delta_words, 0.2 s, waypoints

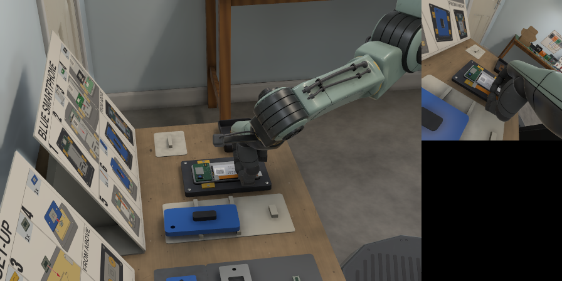R 52 719 988, -8 100 6, -14 -7 99, 0, tips 22 45 128, 25 64 130, 8 54 78, -13 50 69. Base. Camera 756, -1 54 84, 100 2 0

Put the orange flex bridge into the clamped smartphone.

R left 13 down 1 away 44 cw 3 tipright 3 open 1t501502499i501497498m500500500r500500500 B500500500
